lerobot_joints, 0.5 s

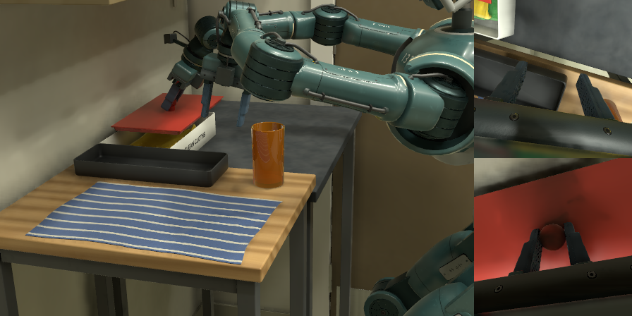R joints 102 5 -102 49 83 -66 -135, 702 -47 104, 54 2 -84, 5 -100 1, 31. L joints 111 38 -92 100 97 -93 -24, 483 148 142, 20 2 -98, -98 -5 -20, 68. Torso joints 257. Base. Camera -58 1465 547, 34 -88 -33, -94 -35 -3
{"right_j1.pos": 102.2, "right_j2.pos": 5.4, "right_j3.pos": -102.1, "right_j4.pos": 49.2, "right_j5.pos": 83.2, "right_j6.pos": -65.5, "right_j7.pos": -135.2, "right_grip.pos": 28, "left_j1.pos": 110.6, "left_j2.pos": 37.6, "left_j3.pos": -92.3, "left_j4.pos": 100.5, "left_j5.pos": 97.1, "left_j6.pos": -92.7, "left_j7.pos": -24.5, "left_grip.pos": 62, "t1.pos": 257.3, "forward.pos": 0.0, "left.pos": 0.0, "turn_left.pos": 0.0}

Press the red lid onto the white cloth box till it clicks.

{"right_j1.pos": 100.0, "right_j2.pos": -5.0, "right_j3.pos": -101.1, "right_j4.pos": 38.3, "right_j5.pos": 81.9, "right_j6.pos": -66.6, "right_j7.pos": -135.8, "right_grip.pos": 0, "left_j1.pos": 110.6, "left_j2.pos": 37.6, "left_j3.pos": -92.3, "left_j4.pos": 100.5, "left_j5.pos": 97.1, "left_j6.pos": -92.7, "left_j7.pos": -24.5, "left_grip.pos": 62, "t1.pos": 257.3, "forward.pos": 0.0, "left.pos": 0.1, "turn_left.pos": 0.0}
